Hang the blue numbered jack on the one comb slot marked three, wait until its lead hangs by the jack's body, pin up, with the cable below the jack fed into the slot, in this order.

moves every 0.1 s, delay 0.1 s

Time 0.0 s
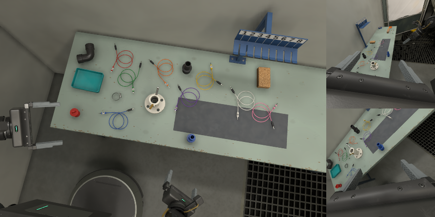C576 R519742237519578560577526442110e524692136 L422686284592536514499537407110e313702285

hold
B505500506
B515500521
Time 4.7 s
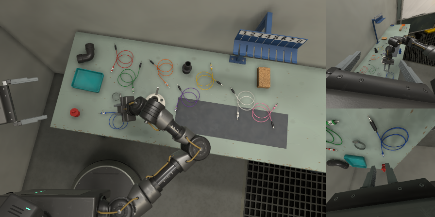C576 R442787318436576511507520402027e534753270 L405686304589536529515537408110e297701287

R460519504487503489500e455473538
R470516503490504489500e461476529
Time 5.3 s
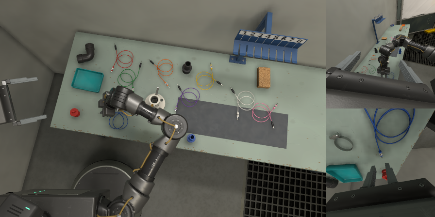C576 R425796320450587498504499400027e512740288 L405686305589536529515537408110e297701287

R500499499501500500500
hold
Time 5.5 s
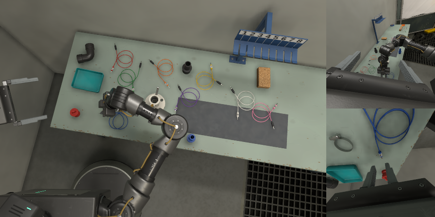C576 R425795320450587498503500400027e512740288 L405686304589536529515537408110e298702287

hold
R496509499500499500500
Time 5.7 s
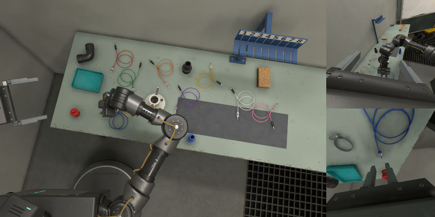C576 R425796320450587498503500400027e512740288 L405686304589536529515537408110e298702287

R493518497500498500500
R490524496500498500500
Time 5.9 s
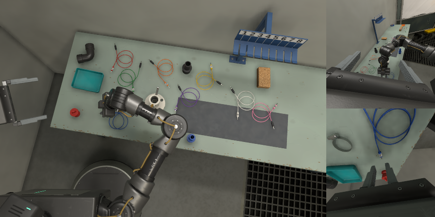C576 R424798319450587498504500400027e512740289 L405686304589536529515537408110e298702287

R490524496500498500500
R492521498
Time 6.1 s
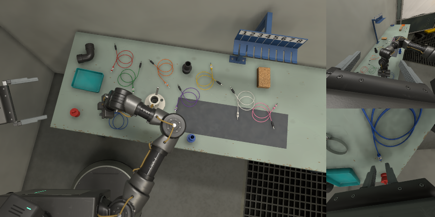C576 R422803319450587497506500400027e510743290 L405686304589536529515537408110e298702287

R495517499
R498511499
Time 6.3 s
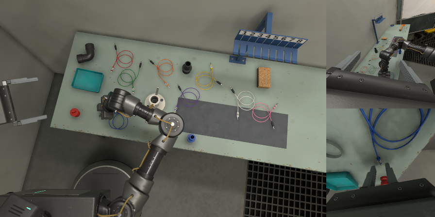C576 R421807318450587497507500400027e509746291 L405686304589536529515537408110e298702287

R499508499
hold
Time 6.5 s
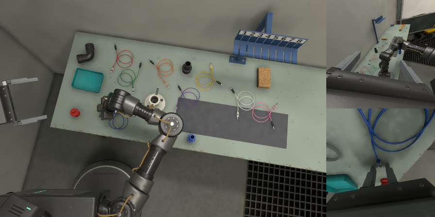C576 R420809318450587497507500400027e509748291 L405686304589536529515537408110e298702287

hold
hold
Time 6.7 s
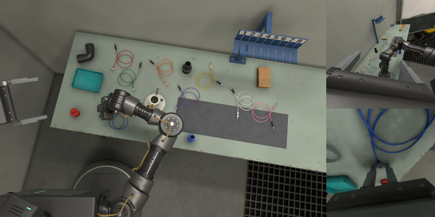C576 R420810318450587497506500400027e509749291 L405686304589536529515537408110e298702287

R500499500500500500473
hold
R500500500
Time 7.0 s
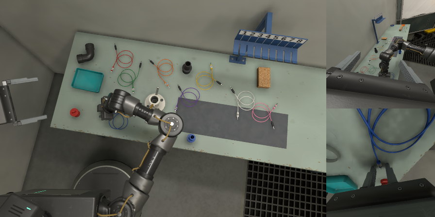C576 R420810318450587497506500400023e509749291 L405686304589536529515537408110e298702287

hold
hold
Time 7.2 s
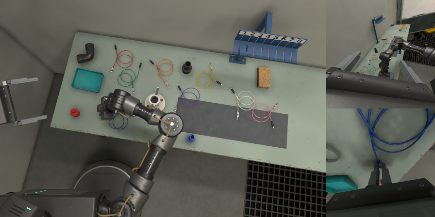C576 R420809318450587497506500400009e509749291 L405686304589536529515537408110e298702287

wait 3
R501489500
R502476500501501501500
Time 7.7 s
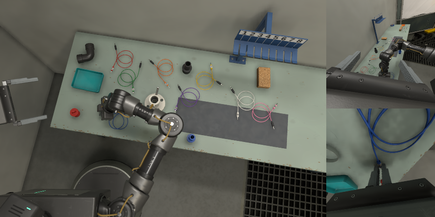C576 R420809318450587497506500400009e509749291 L405686304589536529515537408110e298702287

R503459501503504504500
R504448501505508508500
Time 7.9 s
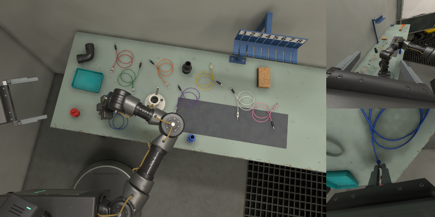C576 R421803318449586498505501400009e509746290 L405686305589536529515537408110e298702287

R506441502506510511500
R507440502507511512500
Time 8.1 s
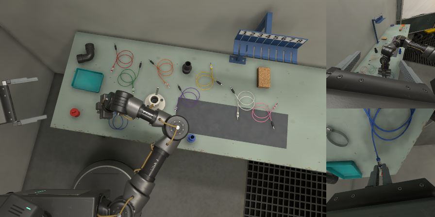C576 R422792319444583505499505400010e513743288 L405686304589536529515537408110e298702287

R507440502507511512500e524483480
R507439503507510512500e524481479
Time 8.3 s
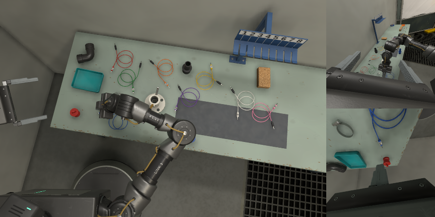C576 R423780319438578514490510401000e519740284 L405686304589536529515537408110e298702287

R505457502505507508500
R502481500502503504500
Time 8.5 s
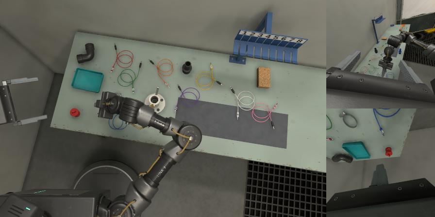C576 R425768320434572522482514403000e523736280 L405686304589536529515537408110e297701287

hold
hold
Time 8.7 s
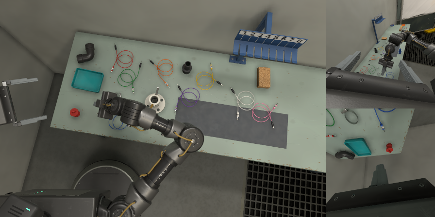C576 R425765319433570524481515403000e525734278 L405686304589536529515537408110e297702287

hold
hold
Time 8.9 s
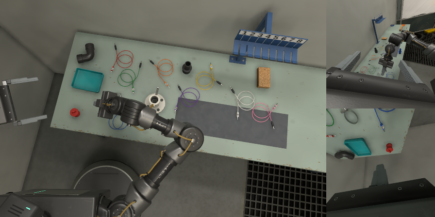C576 R425766320433570524481514403000e525734278 L405686305589536529515537408110e297702287

R498513499499497497526
R496528499497495495500
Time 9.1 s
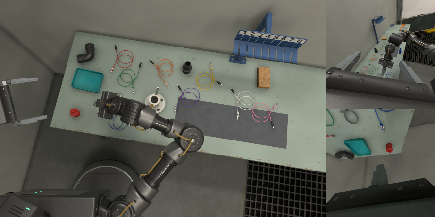C576 R425766319433570524481514403000e525734278 L405686304589536529515537408110e297702287

R493542498495492492500
R492548498494491491500
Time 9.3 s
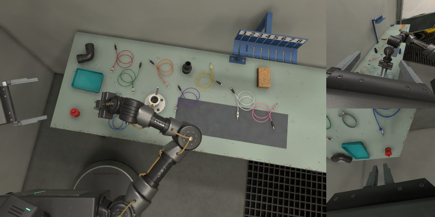C576 R424773319435574519486512402024e523736280 L405686304589536529515537408110e297702287

R492551497494490490500
R493551497494491491500
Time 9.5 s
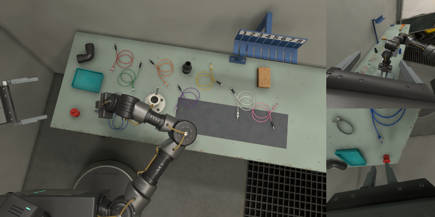C576 R423780319438578513492510401026e519739283 L405686304589536529515537408110e297702287

R493549497495491491500e477513516
R494546498495492491500e477511516
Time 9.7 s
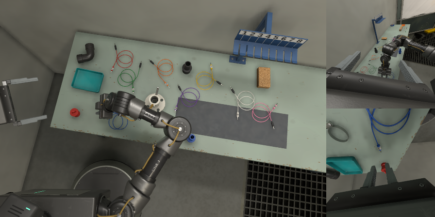C576 R421793318444583503501504400026e515742287 L405686304589536529515537408110e297702287

R494537499497494494500e482510512
R495528499499497497500
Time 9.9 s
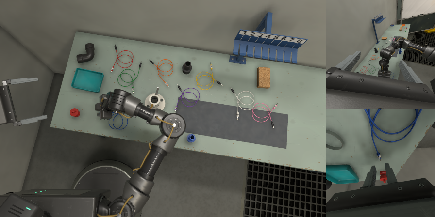C576 R419802318449586497507501400026e510745290 L405686304589536529515537408110e297702287

R497518499500499499500
R499511499
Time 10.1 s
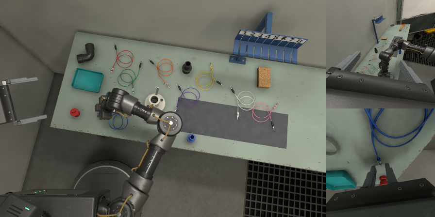C576 R418808318450586496509500400026e508747292 L405686305589536529515537408110e297701288

hold
hold
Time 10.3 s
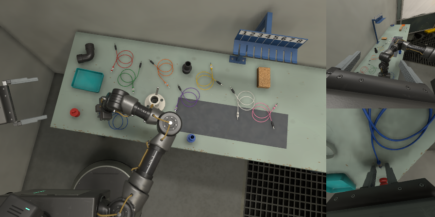C576 R418809318450586496509500400026e507748292 L405686304589536529515537408110e297701288

R500500500
R500500500500500500474
hold
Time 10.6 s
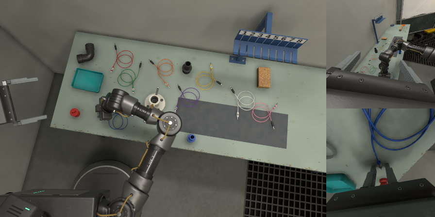C576 R418810318450587496508500400026e507749292 L405686304589536529515537408110e297701288

hold
hold
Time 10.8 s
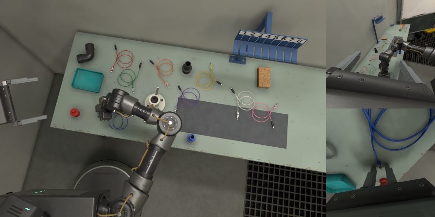C576 R418810318450586496509500400025e507749292 L405686304589536529515537408110e297701288

hold
hold
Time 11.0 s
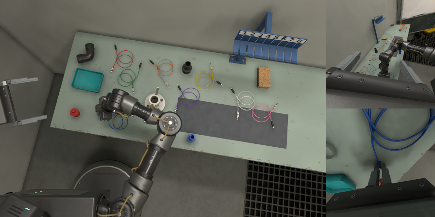C576 R418810318450586496509500400009e507749292 L405686304589536529515537408110e297701288

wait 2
R501488500
R502475500500501500500
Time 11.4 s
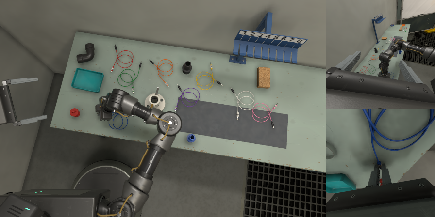C576 R418810318450586496509500400009e507749292 L405686304589536529515537408110e297701288

R503459501503504504500
R504449502505508508500
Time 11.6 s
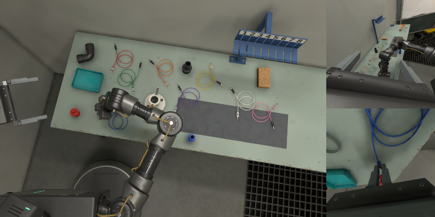C576 R419803318450586497507500400009e507746292 L405686305589536529515537408110e297701288

R506442502506510511500
R507439503507510512500
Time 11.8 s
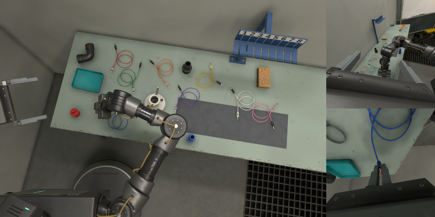C576 R420792319444583504500505400009e511743289 L405686304589536529515537408110e297701288

R507439502507510512500e526481479
R507439502507510512500
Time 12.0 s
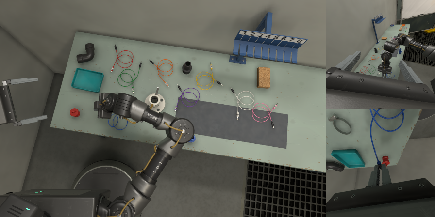C576 R421779319438577513493510401009e517739285 L405686304589536529515537408110e297701288

R508439501507510512500
R509438501508510512500
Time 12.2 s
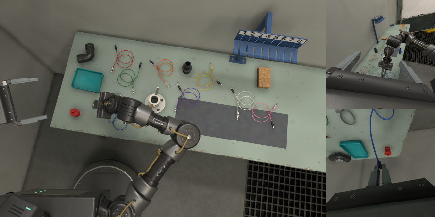C576 R423767319433571521484514402009e522735281 L405686304589536529515537408110e297702287

R510439501508510512500
R510439501508510512500
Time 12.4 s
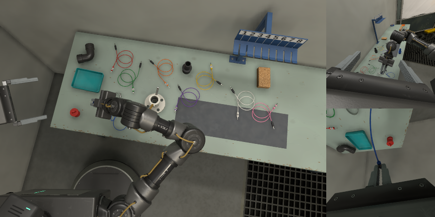C576 R425755319430564530476518405009e526732277 L405686304589536529515537408110e297702287

R511439500508510512500
R511438499509510512500e514483480
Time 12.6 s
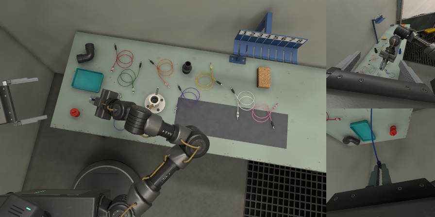C576 R427742319427557538468521408009e529730273 L405686304589536529515537408110e297702287

R512438498509510512500
R512438496509509512500
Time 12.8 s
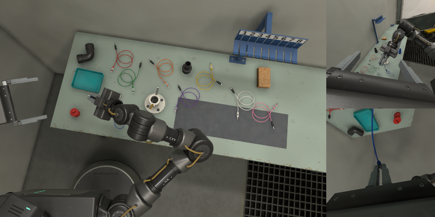C576 R429730319426548547460524412009e531727269 L405686304589536529515537408110e297702287

R513439496509509512500
R514440496509510512500
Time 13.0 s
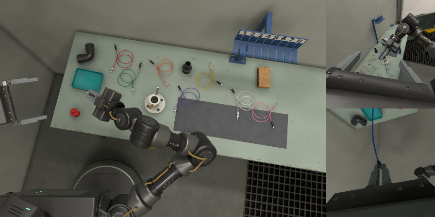C576 R432717318425538554452526416009e533723265 L405686304589536529515537408110e297702287

R514439494509510512500
R514439492510509511500
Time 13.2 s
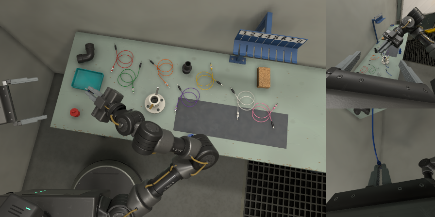C576 R435705317427528562444527422009e535721263 L405686304589536529515537408110e297702287

R515438491510509511500e502480485
R516439490510510511500
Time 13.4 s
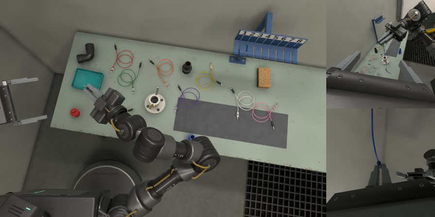C576 R438693315429518568437528427009e535717260 L405686304589536529515537408110e297702287

R516440488510510511500
R516441487510509511500
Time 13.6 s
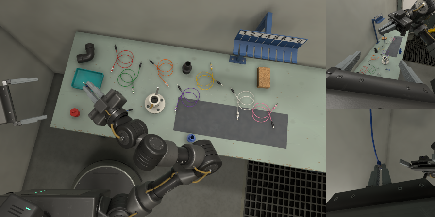C576 R441680313433508574430527434009e535713257 L405686304589536529515537408110e297702287

R517440486511509511500
R518441484511510511500
